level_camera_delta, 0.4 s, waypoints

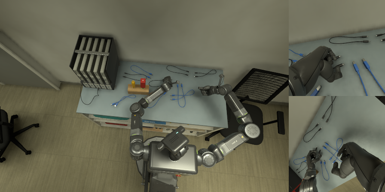R 442 1154 506, -89 41 21, 45 86 25, 12, tips 17 28 106, 17 66 107, 6 44 74, -10 41 66, -21 39 59. L 262 1330 640, 42 91 6, 15 0 -99, 12, tips 17 -28 107, 18 -66 108, 6 -44 75, -10 -40 66, -22 -39 60. Base. Camera 1354, 1 93 36, 100 -1 0

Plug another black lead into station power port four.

R500500500500500500501t500500500i500500500m501500500r500500499l500500500 L506525501500500500499t500502500i501500500m500500500r500500500l500500499 B500499500
